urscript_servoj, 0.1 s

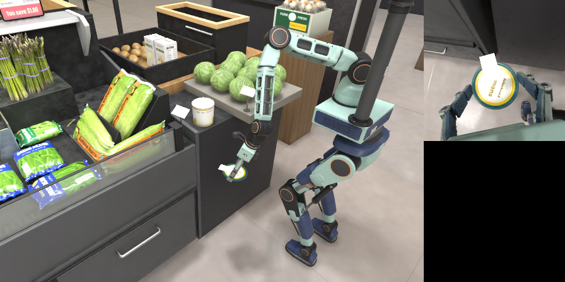R joints -39 69 34 109 68 -43 132, 275 443 676, 32 16 -93, 41 -91 -1, 115. Torso joints 353. Camera -410 1216 1584, 60 -55 -58, -67 -74 0
servoj([-0.6790, 1.2053, 0.6010, 1.9043, 1.1893, -0.7438, 2.3123])
rq_move(43)
set_torso([0.353])

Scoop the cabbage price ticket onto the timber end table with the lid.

servoj([-0.6400, 1.0800, 0.6375, 1.9746, 1.3018, -0.7324, 2.2305])
rq_move(61)
